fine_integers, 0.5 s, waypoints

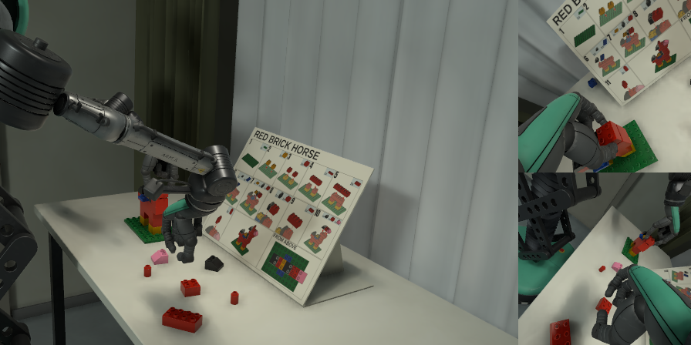R 335 -346 104, -1 1 -100, -6 100 1, 11, tips 18 29 106, 17 66 107, 6 44 74, -10 40 66, -22 39 59. L 423 -2 122, -1 0 -100, -100 -4 1, 16, tips 15 -24 124, 15 -66 125, 7 -45 63, -11 -43 56, -22 -42 51. Camera -11 -1219 537, 48 83 -27, 87 -49 6
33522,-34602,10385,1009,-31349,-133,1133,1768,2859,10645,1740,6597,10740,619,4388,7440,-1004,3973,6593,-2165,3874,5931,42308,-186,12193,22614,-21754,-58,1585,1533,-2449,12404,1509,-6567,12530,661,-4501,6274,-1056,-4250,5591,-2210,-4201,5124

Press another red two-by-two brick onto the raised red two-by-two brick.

33527,-34600,10383,1003,-31348,-129,1120,1789,2872,10688,1790,6534,10716,613,4400,7463,-1037,3987,6551,-2145,3873,5930,42274,-86,11186,22616,-21747,-65,44,1827,-4954,11701,1909,-4269,11730,661,-4453,6300,-1077,-4277,5556,-2171,-4199,5129
